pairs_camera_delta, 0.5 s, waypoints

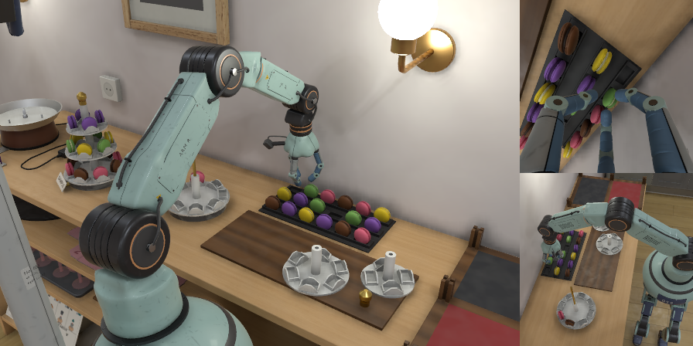R 120 12 1490, 7 83 56, 52 -51 69, 31, tips 0 -23 147, 20 12 147, -21 12 147. Base. Camera 1656, -1 -88 -48

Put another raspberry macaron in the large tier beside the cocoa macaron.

position x=+73 y=+13 z=-13 rotation rx=+1.4 ry=+3.6 rz=+1.0 thumb thumb_x=+0 thumb_y=+0 thumb_z=+0 index index_x=+0 index_y=+0 index_z=+0 middle middle_x=+0 middle_y=+0 middle_z=+0
